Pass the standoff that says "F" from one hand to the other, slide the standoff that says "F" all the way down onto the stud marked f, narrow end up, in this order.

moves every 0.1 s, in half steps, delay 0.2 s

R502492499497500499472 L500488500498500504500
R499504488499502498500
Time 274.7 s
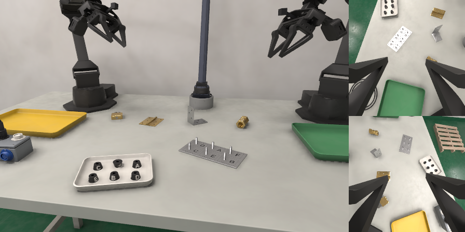C520 R462514432551578463462482409066 L569521408447584489496511599066

R495526472501506497500
R493554447504512495500
R485584423507518493500
R482600408509522492500
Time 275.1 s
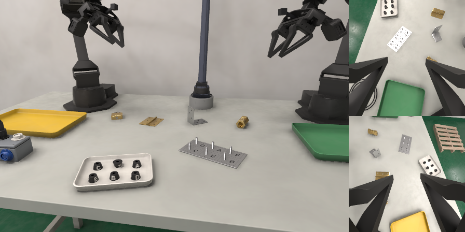C520 R461517429551578463461482410039 L569521408447584489496510599066

R478608398509524492500
R478606391509526492500
R479600385506526491500
R478598384506526491500
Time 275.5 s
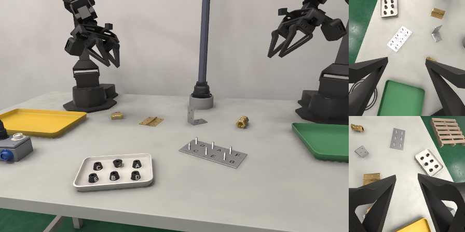C520 R459532415550577461451488414038 L569521408447584489496510599066

R478600387506526491500
R478600387506526491500
R479600385504526492500
R481590394504524492500
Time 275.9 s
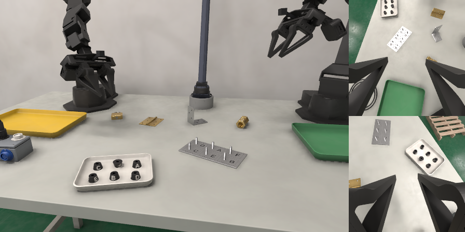C520 R456549399548578459440494420038 L569521408447584489496510599066

R484574409503520493500
R487550431501516494500
R493524454
hold
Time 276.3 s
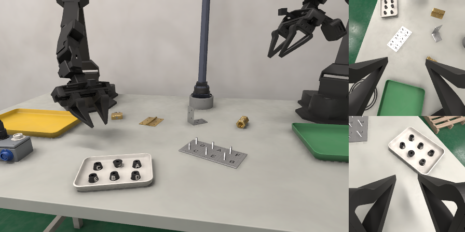C520 R454563386546578457432499427038 L569521408447584489496510599066

hold
R501488484
R511488478
R524490469
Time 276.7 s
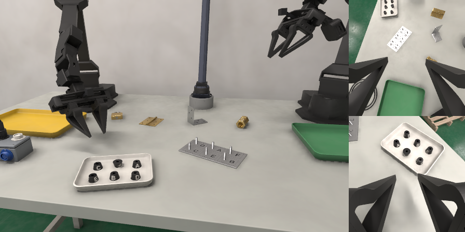C520 R454566384545578457430501428038 L569521408447584489496510599066

R543492453
R556496440
R564500431
R565506429496498501500
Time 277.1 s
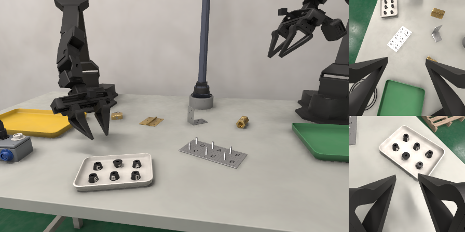C520 R458566380545578456430501429038 L569521408447584489496510599066

R557512439 L499488498
R542514452
R529508468494498499500
hold
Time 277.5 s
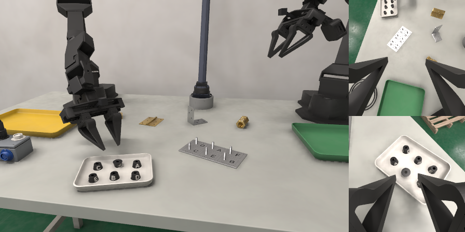C520 R466570372545578457430500428038 L569521408447584489496510599066

R510490483
hold
hold
R506484488
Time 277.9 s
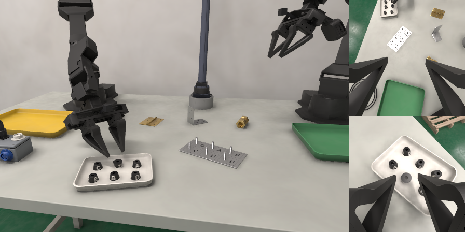C520 R468572370545578457431500428038 L569521408447584489496510599066

R506486488494500499495
R507500493497500499500
R508516497
R509522499
R509520499497500499500
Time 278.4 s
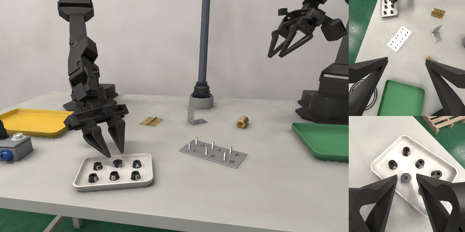C520 R468573370545578457431500428033 L569521408447584489496510599066

R507516500
R507510500
hold
hold
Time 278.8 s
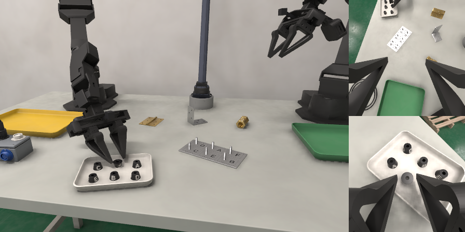C520 R469576370545578457431500428033 L569521408447584489496510599066

hold
hold
R502488496497500499500
R503480493496500498493
hold
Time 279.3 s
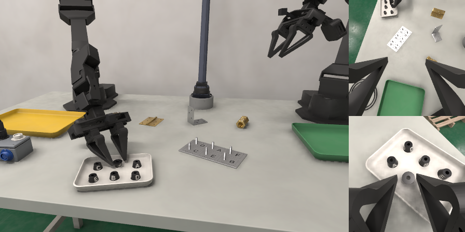C520 R469577370545578457431500428033 L569521408447584489496510599066

R503480493496500498493
hold
R503480493494500499493
hold
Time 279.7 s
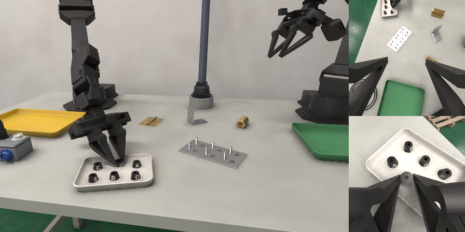C520 R469577370545578457430500428022 L569521408447584489496510599066

hold
hold
R505454489493500497500 L492496496497500507478
R505428487491500497500 L487502492497500509500
R507404485489500495500 L479506488496500515500
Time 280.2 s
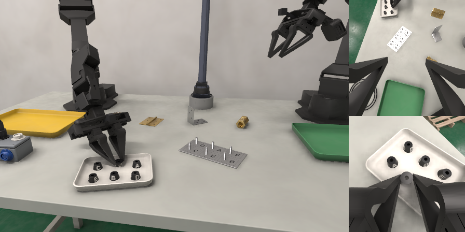C520 R469577370545578457431500428021 L568521408446584489496510599063

R507380483 L473508485494500519500
R505368482489500488500 L468508481494500523500
R503366486494500480500 L466506479493500525500
R502370489498502470500 L466506479493500525500
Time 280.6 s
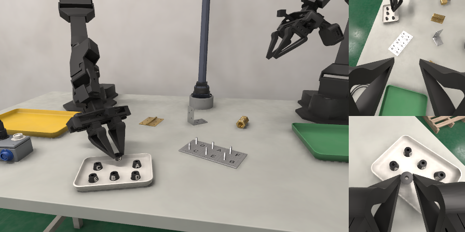C520 R469570370546578457430502428021 L565522406439578487496513599044

R502372492503502459500 L466506479493500525500
R503374493506502452500 L465506481493500525500
R503378493508502448500 L466506479493498525500
R504390492511502449500 L465506481495498525500
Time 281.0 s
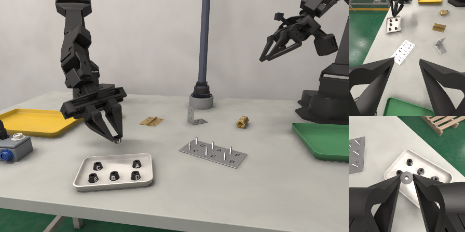C520 R470559370558572462431518430021 L560523403430570485496517598044

R505402494512502448500 L466508479495498525500
R509414496515502448500 L466508479495500525500
R513428498518504449500 L468506478494498523500
R519440504521504449500 L468506478494498523500
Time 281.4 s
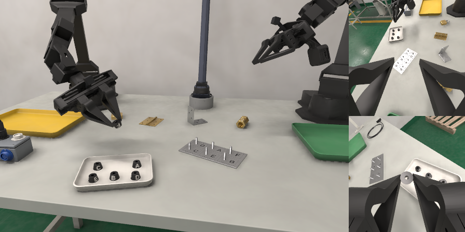C520 R471549371575559468438543434021 L554524401422560483494520598044

R528450510522504448500 L469506480494498523500
R536450514521504449500 L468508481495498525500
R542450519521502449500 L468508481495498525500
R546454521521502449500 L467506484498500526500
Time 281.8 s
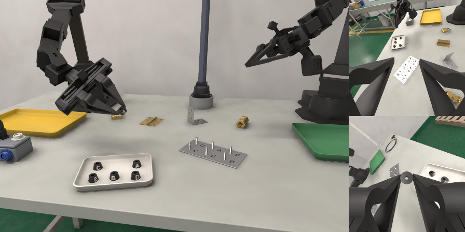C520 R474541372587541473451564441021 L549525398415549482493523597044

R552454522521500449500 L465506488498502526500
R555456523521502449500 L463504489498502526500
R554458521520502448500 L464502486497502527500
R555462523520502448500 L463494484495500528500
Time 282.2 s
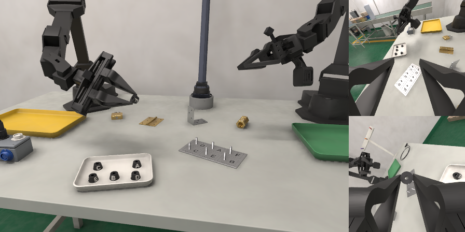C520 R481536375595521475469581450021 L544526396409537482491526596044

R554464521518502449500 L460488481493500529500
R553468524519502450500 L460488481493500529500
R552468522519502450500 L460488481493502529500
R552472522521502449500 L460488481493502529500
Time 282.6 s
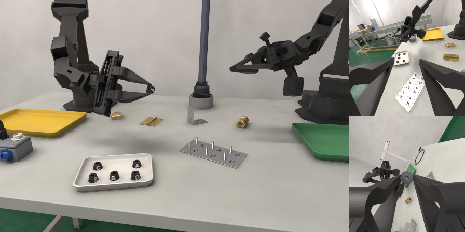C520 R489531378597498474491591460021 L539527394405524481488528595044

R552474522521502449500 L460488481493502529500
R552476522521504449500 L461490483493502529500
R552478522519504450500 L461490483493502529500
R554476521518502449500 L463490482493502529500
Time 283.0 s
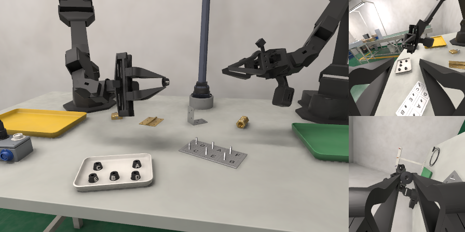C520 R496528381593477471514594470021 L533527391402511482486530594044

R552474520518502449500 L463490482492502527500
R546476517514502454500 L470490484493500525500
R536478514511502463500 L475488488493500522500
R523480509506500474500 L483486493
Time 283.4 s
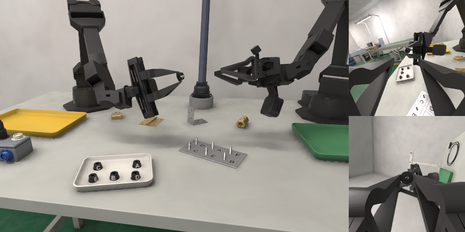C520 R504526383584458466537591480021 L528528388402498482483531594044

hold
hold
hold
L476482500498496508500
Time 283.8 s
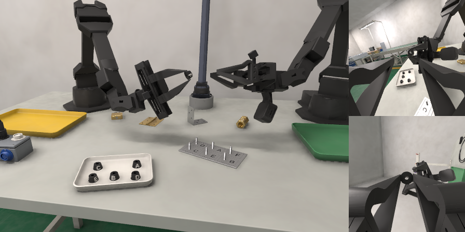C520 R507526384580452464545588483021 L527529388402494482481531593044

L460482501501492512500
L446482503502490513500
L445482504502490513500
L452482504501490512500
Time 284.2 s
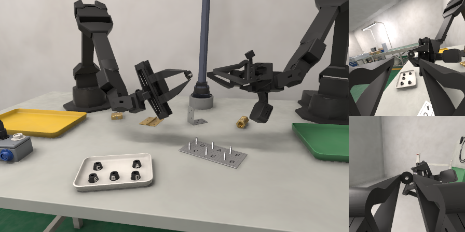C520 R507526384580452464545588483021 L523528388403490479477529593044

L459482504500492510500
L468484503500494510500
L474484501
hold
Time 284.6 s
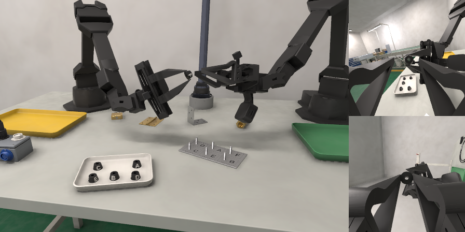C520 R507526384580452464545588483021 L517528388404487474472527592044

hold
hold
hold
L491484497498500504488
